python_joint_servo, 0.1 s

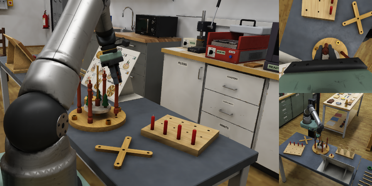R joints -41 45 13 69 -27 75 121, 494 421 192, 16 -27 -95, -87 -49 0, 19. Torso joints 502. Base. Camera -90 -484 494, 58 75 -31, 80 -60 5
arm.servo_j([-0.724, 0.791, 0.232, 1.208, -0.476, 1.311, 2.116])
arm.gripper.move(0.019)
torso.move(0.502)
base.move(0.000, 0.000, 0.000)

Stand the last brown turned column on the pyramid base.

arm.servo_j([-0.728, 0.791, 0.227, 1.219, -0.483, 1.303, 2.124])
arm.gripper.move(0.000)
